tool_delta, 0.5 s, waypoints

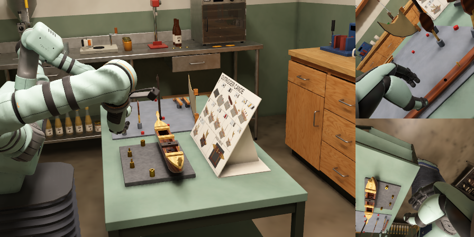R -143 308 936, 12 20 97, -41 90 -14, 20, tips 13 23 105, 20 55 105, 5 56 105. L -336 552 1813, 1 100 0, -98 1 -18, 34, tips 12 -16 105, 20 -62 106, 6 -63 105. Base. Camera 626, -1 32 95, 100 5 0

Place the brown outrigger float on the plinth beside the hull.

R500500500500500500501t500500500m500500500 L503500551499500498499t500500500i500500500 B500500500
